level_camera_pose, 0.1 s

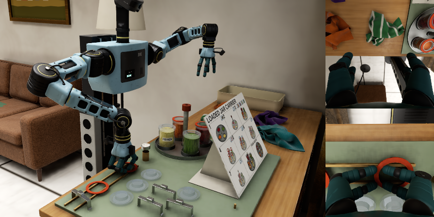R -136 598 1026, 0 100 0, 51 0 86, 8, tips 19 -12 109, 19 13 109, -19 12 109, -19 -13 109. L 245 302 1586, 0 100 0, -52 0 -86, 112, tips 19 66 131, 19 -66 131, -19 -66 131, -19 66 131. Base. Camera 611, 1 31 95, 100 -3 0
R466650506500600500551500586008t500500500i500500500m500500500r500500500 L561575646500600500448500414112t500500500i500500500m500500500r500500500 B500500500

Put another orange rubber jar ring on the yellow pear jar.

R466650506500600500551500586000t500505500i500495500m500495500r500505500
